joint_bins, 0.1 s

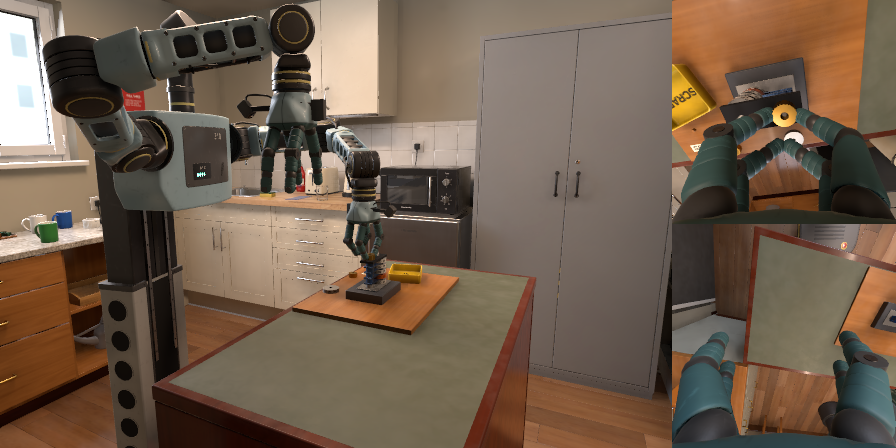R joints 127 59 -111 90 -72 101 119, 482 -338 1200, 0 0 -100, 0 100 0, 112, tips 19 -66 131, 19 66 131, -19 66 131, -19 -66 131. L joints 97 20 -109 83 -81 74 -54, 507 63 986, 0 0 -100, -41 -91 0, 17, tips 18 17 130, 19 -16 130, -19 -6 127, -19 6 127. Torso joints 774. Base. Camera 737 -995 1253, -27 95 -18, 96 27 -1

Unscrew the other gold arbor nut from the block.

128 128 128 128 128 128 128 255 128 128 128 128 128 128 128 128 128 128 128 128 128 127 128 128 129 126 170 4 128 128 128 128 128 129 128 127 129 128 130 129 128 128 128 128
